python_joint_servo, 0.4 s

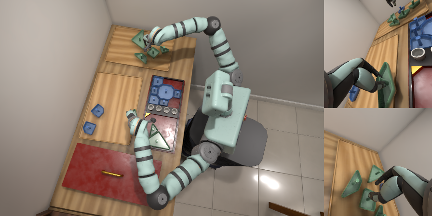R joints 145 63 -109 85 116 -97 112, 679 -229 128, 0 0 -100, 82 -57 -1, 13, tips 13 21 104, 13 57 106, 6 36 62. L joints 123 91 -79 117 116 -73 50, 561 206 100, 1 0 -100, -88 48 -1, 2, tips 13 -29 104, 13 -49 106, 6 -37 55. Torso joints 74. Base. Camera 352 363 978, 10 -30 -95, -92 -40 3
right.servo_j([2.525, 1.106, -1.894, 1.481, 2.029, -1.685, 1.948])
right.gripper.move(0.013)
right.move_thumb(0.013, 0.021, 0.104)
right.move_index(0.013, 0.057, 0.106)
right.move_middle(0.006, 0.036, 0.062)
left.servo_j([2.152, 1.581, -1.370, 2.045, 2.017, -1.279, 0.879])
left.gripper.move(0.002)
left.move_thumb(0.013, -0.029, 0.104)
left.move_index(0.013, -0.049, 0.106)
left.move_middle(0.006, -0.037, 0.055)
torso.move(0.074)
base.move(0.000, 0.000, 0.000)

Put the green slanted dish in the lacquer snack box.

right.servo_j([2.523, 1.104, -1.894, 1.478, 2.027, -1.683, 1.946])
right.move_middle(0.006, 0.037, 0.061)
left.servo_j([2.039, 1.823, -1.287, 2.168, 2.383, -1.213, 0.236])
left.gripper.move(0.000)
left.move_thumb(0.014, -0.036, 0.102)
left.move_index(0.014, -0.043, 0.103)
